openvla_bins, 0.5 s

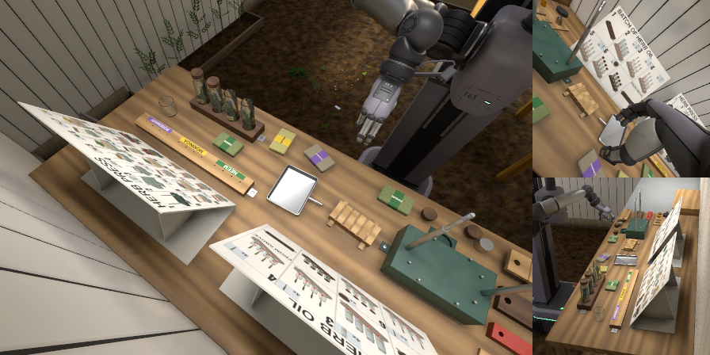R 232 -103 577, 0 49 87, -58 71 -40, 45, tips 12 11 105, 20 68 105, 5 68 105, -8 34 55. Base. Camera 652, 0 -49 -87

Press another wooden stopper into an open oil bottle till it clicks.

127 128 129 128 128 128 142 128 128 128 128 128 128 128 128 128 128 128 128 128 137 128
